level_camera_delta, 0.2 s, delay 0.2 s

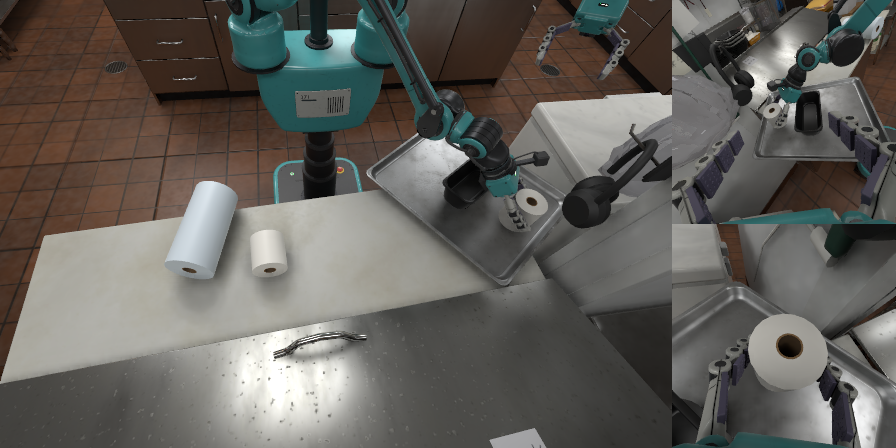R 493 638 423, 68 69 -26, -36 0 -93, 75. L 537 409 656, -43 50 -75, -82 13 56, 116. Camera 684, 4 86 51, 100 -4 0

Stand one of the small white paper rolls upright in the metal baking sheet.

R500507501500500500495 L500500500
